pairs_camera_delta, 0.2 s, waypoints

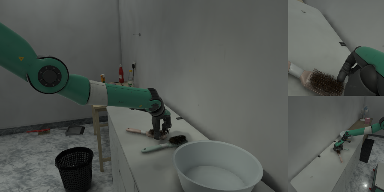R 87 181 1010, 9 92 38, 49 -37 79, 21, tips 24 29 132, 25 85 135, 9 55 90. Camera 477, -3 -96 -28

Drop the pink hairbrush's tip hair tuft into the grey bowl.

position x=-2 y=+3 z=-1 rotation rx=+2.7 ry=+0.4 rz=-1.7 grip=-3 thumb thumb_x=+0 thumb_y=+2 thumb_z=+0 index index_x=+0 index_y=-2 index_z=-1 middle middle_x=+0 middle_y=+0 middle_z=-2
